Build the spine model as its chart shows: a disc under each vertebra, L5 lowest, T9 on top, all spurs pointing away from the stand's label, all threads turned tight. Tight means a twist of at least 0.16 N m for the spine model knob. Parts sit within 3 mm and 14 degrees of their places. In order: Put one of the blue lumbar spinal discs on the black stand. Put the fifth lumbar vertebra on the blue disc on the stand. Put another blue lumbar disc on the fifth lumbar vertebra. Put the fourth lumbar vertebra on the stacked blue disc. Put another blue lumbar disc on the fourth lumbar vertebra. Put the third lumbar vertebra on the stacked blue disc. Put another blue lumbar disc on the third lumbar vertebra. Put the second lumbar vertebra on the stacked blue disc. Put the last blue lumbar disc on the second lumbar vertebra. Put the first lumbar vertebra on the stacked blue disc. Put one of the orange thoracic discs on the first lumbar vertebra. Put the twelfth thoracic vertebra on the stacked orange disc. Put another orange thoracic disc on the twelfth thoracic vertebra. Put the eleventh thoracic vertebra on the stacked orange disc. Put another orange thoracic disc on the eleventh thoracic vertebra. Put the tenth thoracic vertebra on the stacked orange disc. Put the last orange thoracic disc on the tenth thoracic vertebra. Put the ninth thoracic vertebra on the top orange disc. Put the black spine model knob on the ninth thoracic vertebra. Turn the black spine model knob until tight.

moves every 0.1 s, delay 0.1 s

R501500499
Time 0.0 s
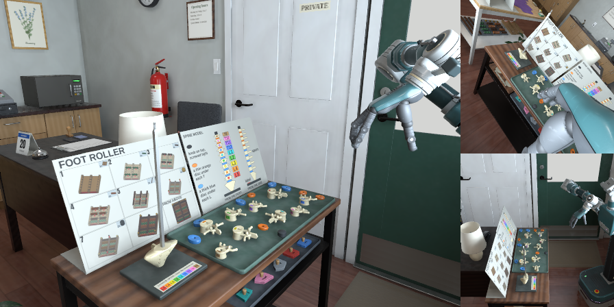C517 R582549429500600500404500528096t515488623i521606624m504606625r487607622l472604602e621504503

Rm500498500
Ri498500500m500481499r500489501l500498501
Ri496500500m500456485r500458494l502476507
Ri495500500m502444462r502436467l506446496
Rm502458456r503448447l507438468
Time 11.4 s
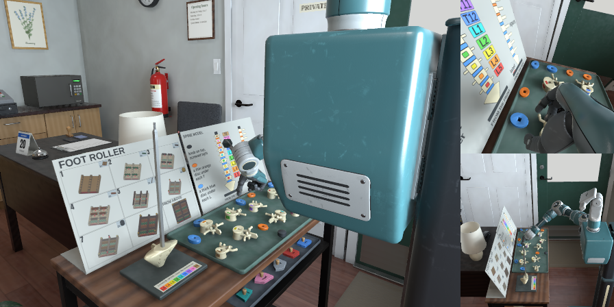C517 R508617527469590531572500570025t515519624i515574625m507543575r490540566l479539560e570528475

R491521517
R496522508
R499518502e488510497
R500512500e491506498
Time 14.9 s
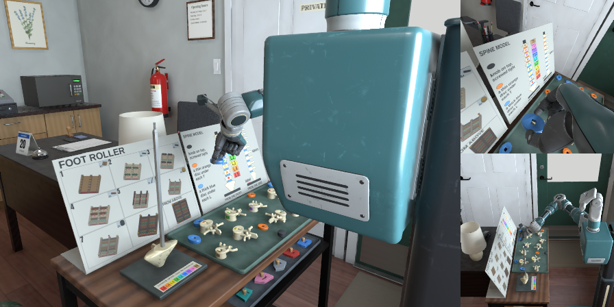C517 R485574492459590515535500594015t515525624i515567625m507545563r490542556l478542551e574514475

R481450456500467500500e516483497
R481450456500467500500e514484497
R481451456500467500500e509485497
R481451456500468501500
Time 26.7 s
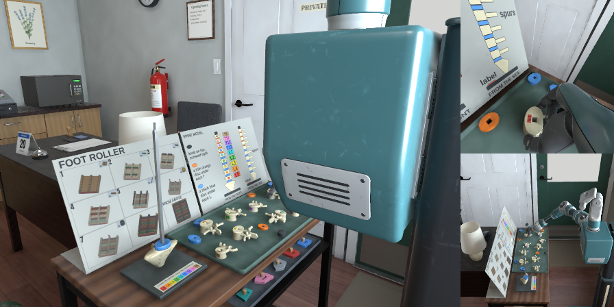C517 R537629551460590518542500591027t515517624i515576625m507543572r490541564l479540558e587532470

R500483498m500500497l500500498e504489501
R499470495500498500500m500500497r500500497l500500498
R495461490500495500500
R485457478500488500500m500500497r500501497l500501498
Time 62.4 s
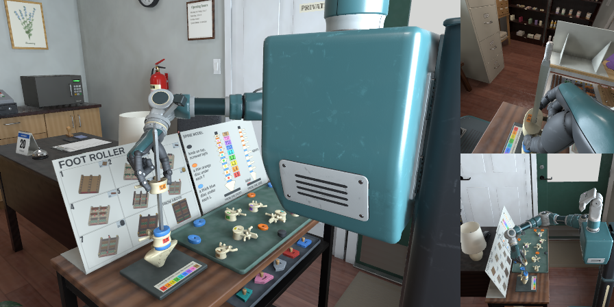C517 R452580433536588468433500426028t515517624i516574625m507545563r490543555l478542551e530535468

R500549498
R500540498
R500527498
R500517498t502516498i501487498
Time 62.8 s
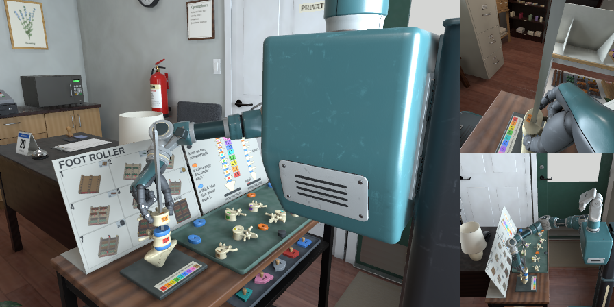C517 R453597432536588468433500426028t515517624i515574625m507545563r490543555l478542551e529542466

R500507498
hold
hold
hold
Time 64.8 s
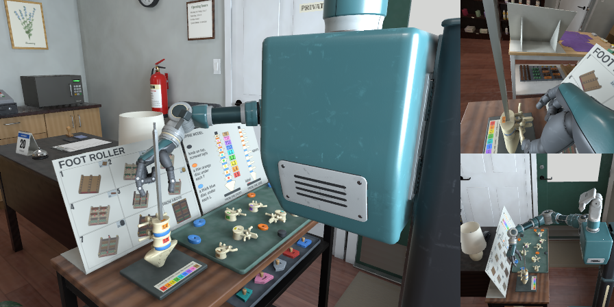C517 R450584447516588456406500465038t515510625i515583625m507544573r490540565l479540557e545535473

R528494507500537500500l501500502e559479507
R527498508500536500500e551481502
R525503509500535500500e544489498
R523512510500535499500e537506494
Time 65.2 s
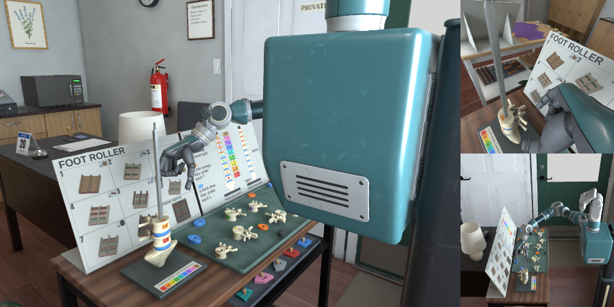C517 R460582451492589455401500516038t515510625i515583625m507544574r490540566l479539559e570528475

R520518512500536499500e531516492
R518524514500537499500e523521491
R516528515501537499500e514521492
R514531513501537499500e504523493
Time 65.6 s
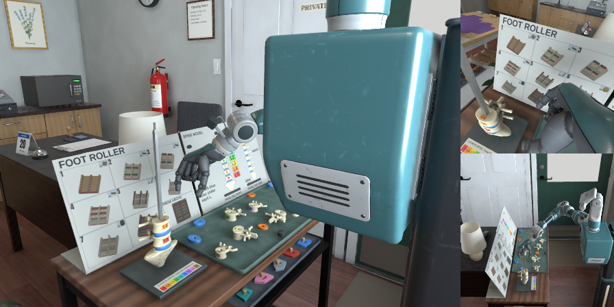C517 R469588456472589464421501562038t515510625i515583625m507544574r490540566l479539560e582532471

R512533511501538499500e495527493
R510535507501538499500e486533492
R508536505501537499500e480536491
R507535503501536499500e476537489
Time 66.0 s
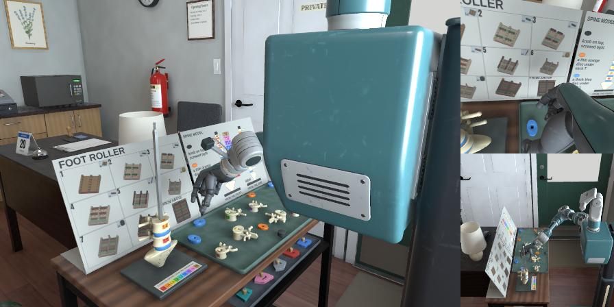C517 R474603461458589485469501595038t515510625i515583625m507544574r490540566l479539560e579547468

R507533502501533499500e475535487
R505526501501525499500
R503518500500517499500
R502509500500509499500
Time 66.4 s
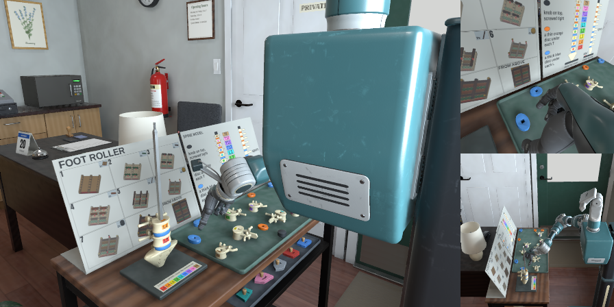C517 R476614463455589502506500600038t515510625i515583625m507544574r490540566l479539560e573556464

hold
R500500499501501499500
hold
hold
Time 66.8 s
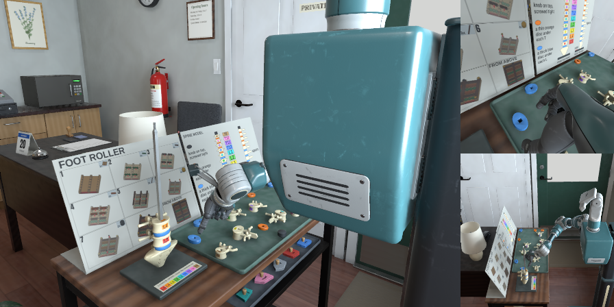C517 R477616463456590506514500599038t515510625i515583625m507544574r490540566l479539560e570559463

hold
hold
hold
R500499500
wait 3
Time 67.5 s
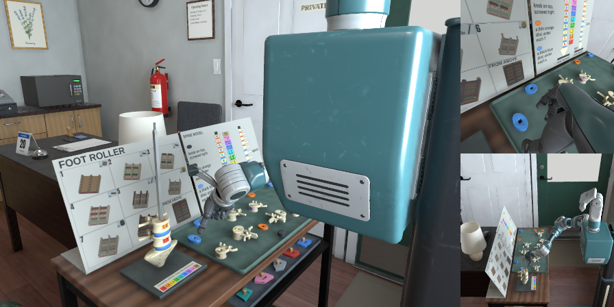C517 R476616464457590506514500599038t515510625i515583625m507544574r490540566l479539560e570559463

R496504501t500503500i500495500
R490509503500499500500t500509500
R484515506i500495500
R481518507500499500500t500503500i500495500
R486521506500499500500i500499500
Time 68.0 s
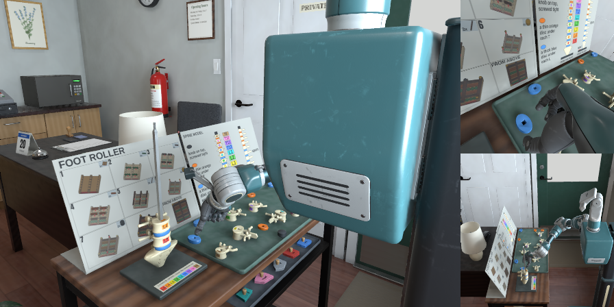C517 R472621466457590506513500599028t515518625i515578625m507544574r490540566l479539560e566562462

R493521502t501503499i501495499l500500499e494505497
R500518500t500502500i500498500l500499500
R500512499t500503500i500496500l500499500
R501506499t500508499i500492499m500500498r500500498l500500499
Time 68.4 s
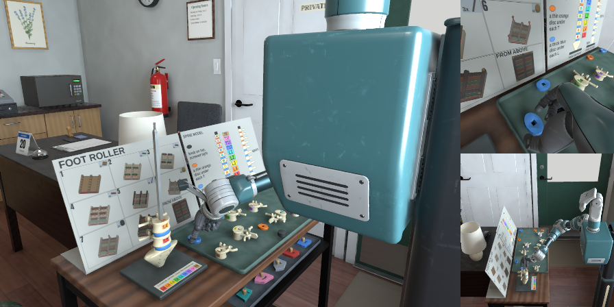C517 R469628467457590505512500599024t515519624i516574625m507544574r490540566l479539559e564563461

R500502498t500501500i500501500m500500501r500500501l500501500
Rt500499500i500503500r500500501
Rt500496500r500500501
Rt500502500i500498500
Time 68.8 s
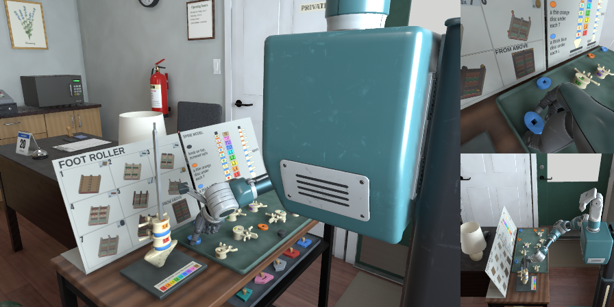C517 R469630467457590505512500599022t515522624i515573625m507544574r490540566l478539559e564564460

Rt500505500i500496500
Rt500505500
Rt500505500i500496500
Rt500502500i500499500
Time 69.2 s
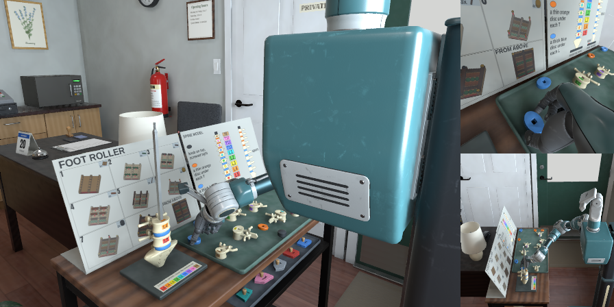C517 R469630467457590505512500599018t516524625i515571625m507544575r490540566l478539559e564564460

Rt500506499i501494499m500500498r500500498l501500499
Rt500510498i501490498m500500497r500500497l501500497
Rt500512497i501489497m500500497
R500498499t500509498i501492498m500500497r500500497
R500493499t499505499i500495499m500500497r500500497l500500498
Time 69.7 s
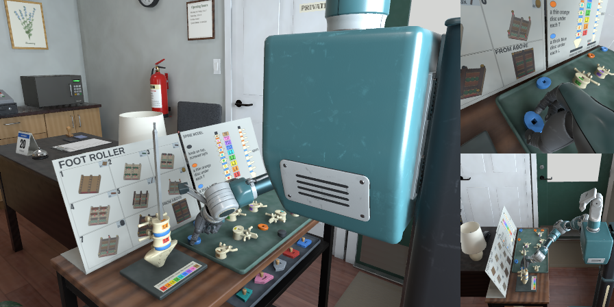C517 R469630467457590505512500599016t516525624i515570625m507544572r490540563l479540557e564564460

R500485499t500505499m500500497l500500498
R500472498500499500500m500500497r500501497l500500498
R499461497500496500500m500500497l500501498
R496449492500487500500e509474516
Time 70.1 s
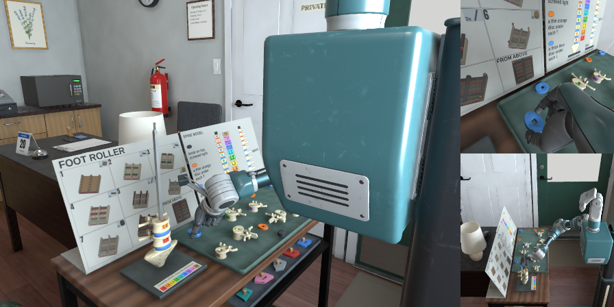C517 R469622467457590505511500599017t515525624i515570625m507544568r490540560l479540554e565562461

R493442488500478500500e513466519
R491437485500471500500t501506499r500501500e516462519
R490436483500468500500t501507499i501493499r500501499e517462516
R490434483500468501500t501508498i501491498m500501498r500501498l500501499e515461514
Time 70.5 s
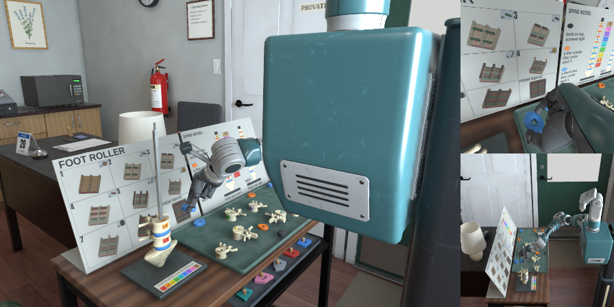C517 R466599462458590491480500598017t515525624i515570625m507544566r490541559l478541553e569550468

R490434484500468501500t501510498i502490498l500501498e513461512
R491434485500468500500t501511498i502489498m500501498r500501498
R491433487500468500500t501512497i502488497m500500498
R491433487499469501500
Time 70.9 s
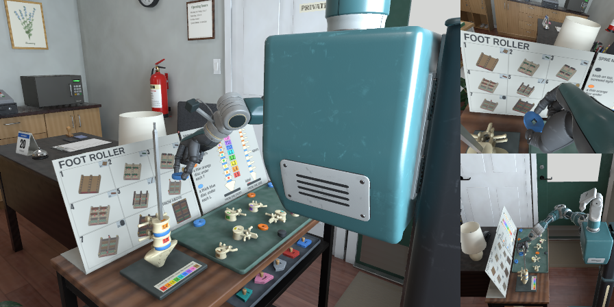C517 R462569455467590472435500576017t515526624i516570625m507545564r490542557l478542552e574532473

R491432488499470501500m500500499r499501499
R492432488500470501500i501489498
R492434488500470500500
R490444483500472500500
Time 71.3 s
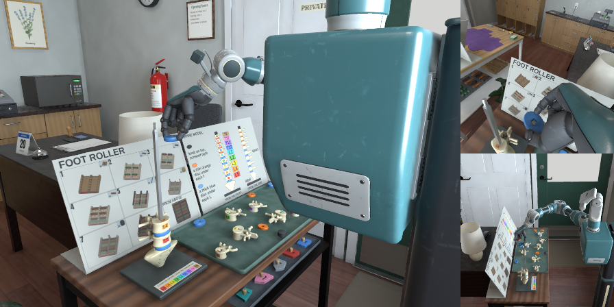C517 R459545451479590462412500547017t515526624i515570625m507545563r490543556l478542551e571525475

R489456478499475500500e470487502
R491474477500481500500t501510498
R493488482500488500500t501506499i501493499
R497497489t500504499i500495499m500500501r500500501
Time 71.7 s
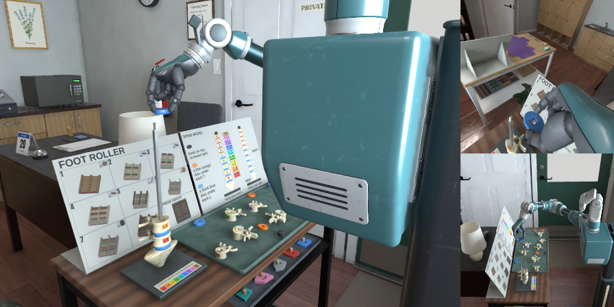C517 R455530444492590457402500518017t515526624i515570625m507545563r489543556l478542551e559519476

R499499495m500500502r500499502l501499501
Rm500499503
R500500498t501506499l501499502
hold
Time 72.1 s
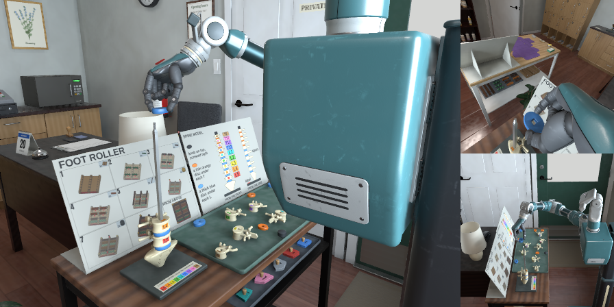C517 R455530443493590457401500516017t515525624i515570625m507544566r490542558l479541553e556519476

R500500498500499500500
R500500494500500500500
R499501487500501500500
R498501479500503500500
R497501475500503500500
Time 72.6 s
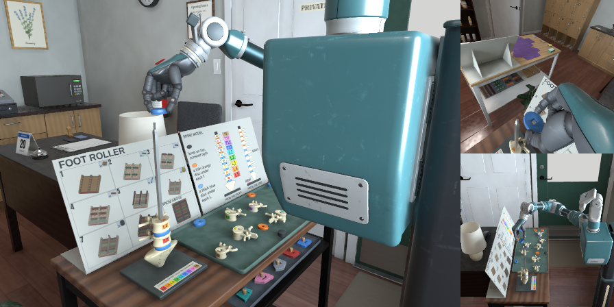C517 R455530441493590457401500516017t516525624i515570625m507544566r490542558l479540553e556519476

R498503478500502500500
R499505487
R500507495500501500500
R501509498
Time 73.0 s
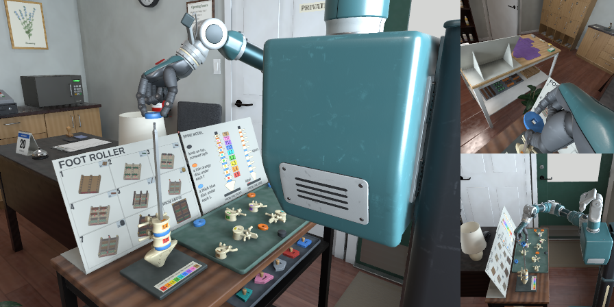C517 R453531433492590457402500519017t516525624i515570625m507544566r490542558l479540553e553519476

R501511498
R500512498
R500512498t499505499r500500501
R500513499
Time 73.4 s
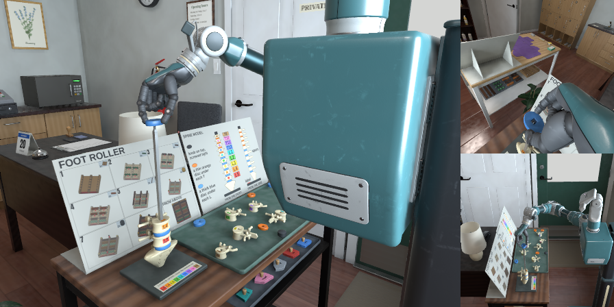C517 R453536433492590457402500519017t516525624i515570625m507544566r490542558l479540553e554521476

R500518499
R500527498
R500536498
R500541498e510515498
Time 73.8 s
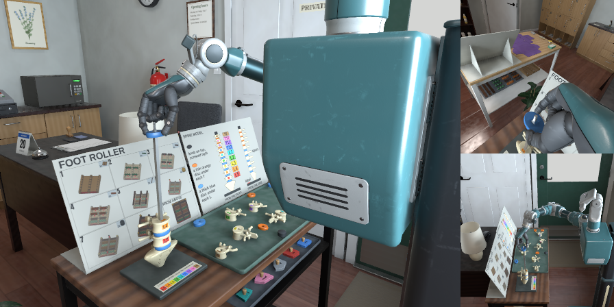C517 R453543433492590457402500519017t515525624i515570625m507544566r490542559l479540554e556525476

R501544498
R501546498
R501547499
R500545499t502506499i501493499r500500499
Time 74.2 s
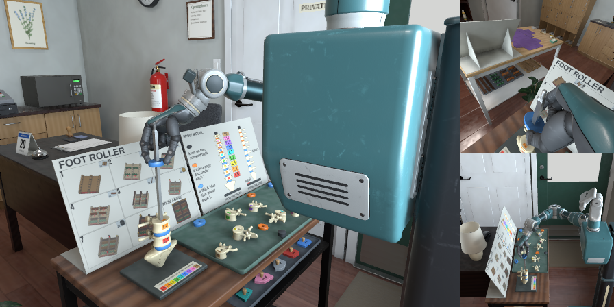C517 R453561433492590457402500519017t514525624i515570625m507544566r490542559l479540554e559532475

R500545498t502505499i501494499
R500545498
R500543498e503514496
R500538498
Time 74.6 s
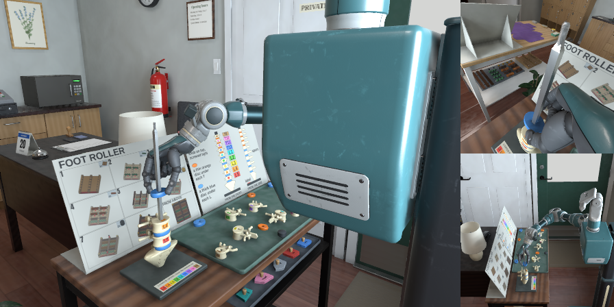C517 R454580432492590456402500519017t515525624i515570625m507544566r490542559l479540554e561540472

R500529498t501506499i501493498
R501519498501501500500t501505499i501494499
R501510498
R501504498
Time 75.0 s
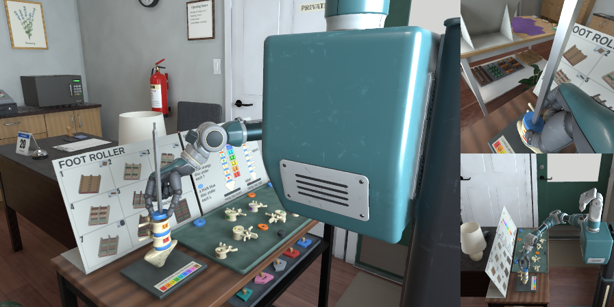C517 R454593432492590457402500519017t515525624i515570625m507544566r490542559l479540554e561544471

hold
hold
Rt500502500i500497500
R500499499t500499500i500499500
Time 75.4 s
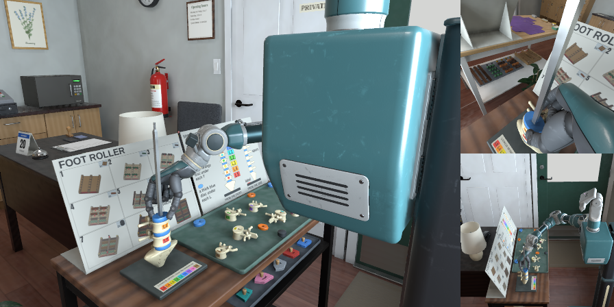C517 R454594432492590457402500519017t515525624i515571625m507544566r490542559l479540554e561545471

R500498499i500501500
R500497499t500498500i500502500
R501492502t500498500i500502500
R502486507t500497500i500503500
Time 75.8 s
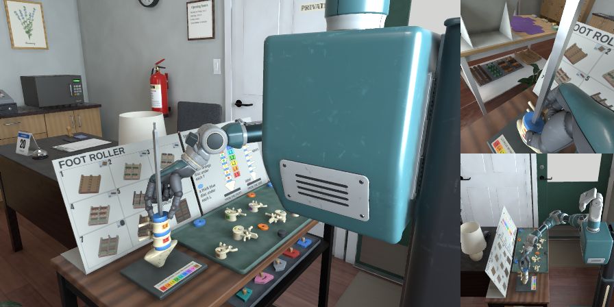C517 R454593432492590457402500519019t515524624i515573626m507544566r490542559l479540554e561544471

R503480518t500491500i500508500m500500503r500500502l500500502
R506477529500501500500t500490500i500508500m500500506l500500503
R512481540500506500500l500500503
R520491543500514500500m500500505r500500502l500500503
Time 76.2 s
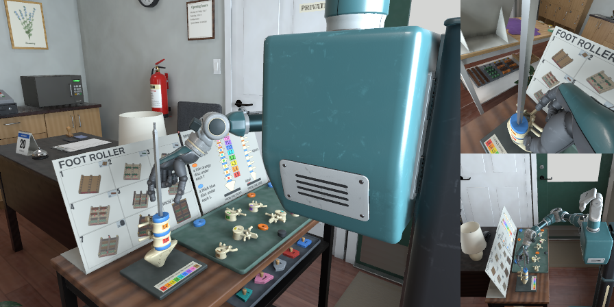C517 R456585442491590457402500521032t515515624i515580626m507544570r490542561l478540556e564540472

R529506537500524500500t500498500
R535518526500531500500r500500502
R537524519500535500500r500500502
R537525517500536500500r500500502l501500501
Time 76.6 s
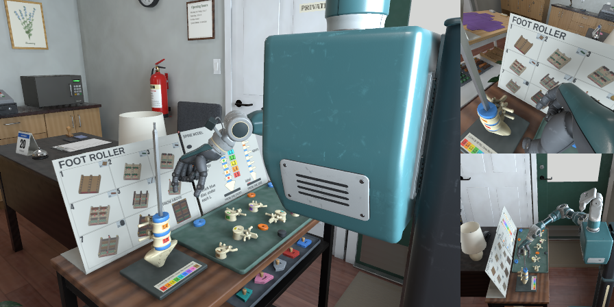C517 R470590457475590465419500559035t515512624i515581626m507544574r490542563l478540558e584537470

R538525516500536500500
R539524513500536500500r500499501l500499501
R540523509500537499500r500499501l500499501
R541523506500537499500e512506493
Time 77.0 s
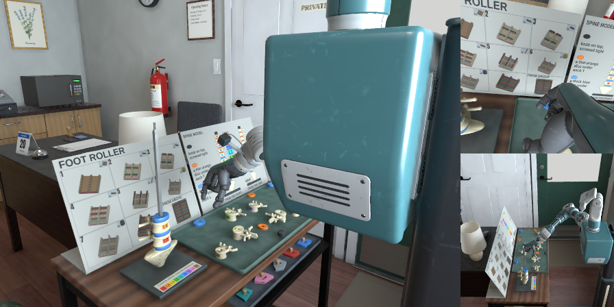C517 R485600463460590481458500591035t515512624i515581626m507544574r490541565l478539559e595538465

R540523506501537500500r500499501e507509494
R539525506501536500500
R536526505500534499500
R532524505500531499500
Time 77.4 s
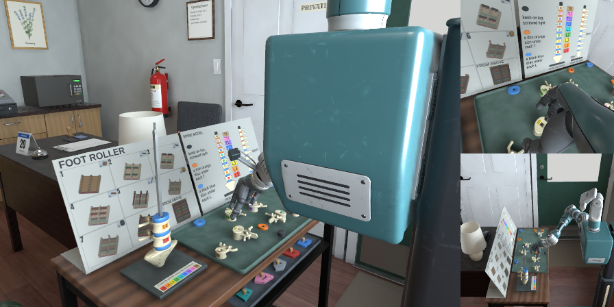C517 R499608466455590501501500600035t515512624i515581626m507544574r490540566l478539560e597542463

R524518504500524499500
R516512502500516499500
R508506500500508499500
hold
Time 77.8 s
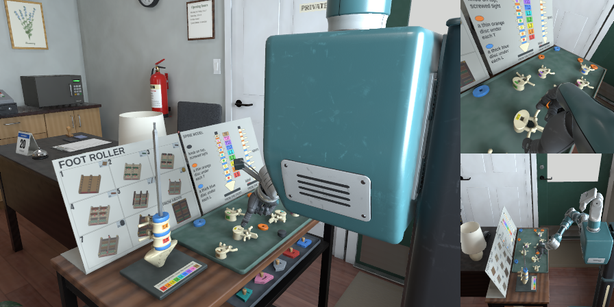C517 R508614468458590514531500595035t515512624i515581626m507544574r490540566l478539560e596548461

R500501499
hold
R499500499
R496503501
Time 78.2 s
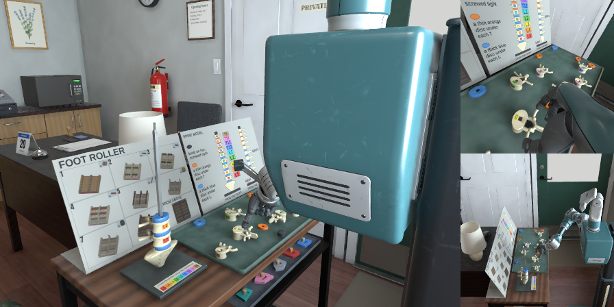C517 R509615468458590514531500595035t515512624i515581626m507544574r490540566l478539560e596549461

R491508505
R486514510
R483518512
R487521508e489510499
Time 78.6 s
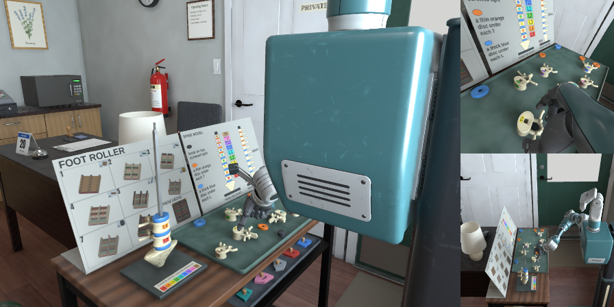C517 R504620472459590514531500595035t515512624i515581626m507544574r490540566l478539560e592553460

R494521503
R499517500
R501512499
R501506499
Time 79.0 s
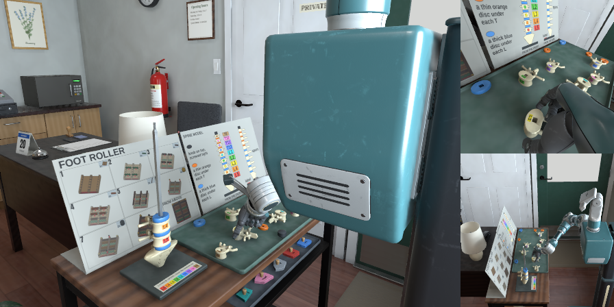C517 R502627473459590514531500595035t515512624i515581626m507544574r490540566l478539560e589556459

hold
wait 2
Rt500505500i500495500
hold
Rt500505500i500495500
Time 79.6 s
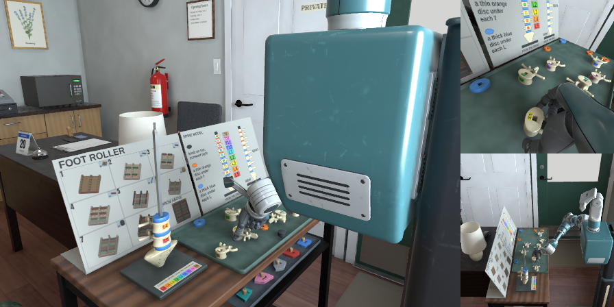C517 R502628473459590514531500595034t515513624i515581626m507544574r490540566l478539560e589556459

Rt500504500i500494500
Rt500504500i500494500
Rt500499500i500498500
R500500499t501505500i501494499l501500499
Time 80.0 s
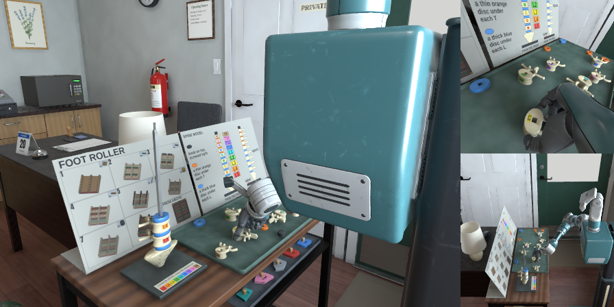C517 R502628473459590514531500595027t515517624i515575626m507544574r490540566l478539560e589556459

Rt501511498i501489497m500500497r500500497l501500497
Rt501516498i501486497
Ri501487497m500500497r500500497
R500496499t501516497i502486497m500500497r500500497l501500497
R500489499m500500497
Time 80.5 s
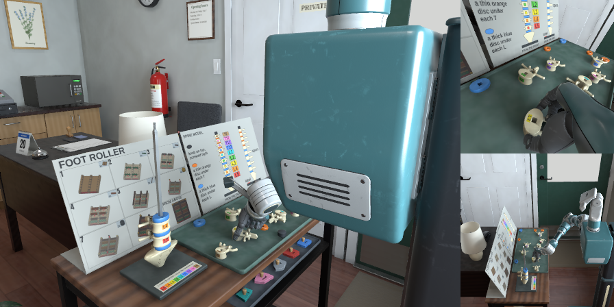C517 R502628473459590514531500595025t515518624i514573625m507544571r490540563l479539557e589556459

R499478499500499500500m500500497r500500497
R497467499500497500500t501515497m500500497r500501497l500500498
R487461502500490500500
R471460505500479500500m500500497r500501497l500501498
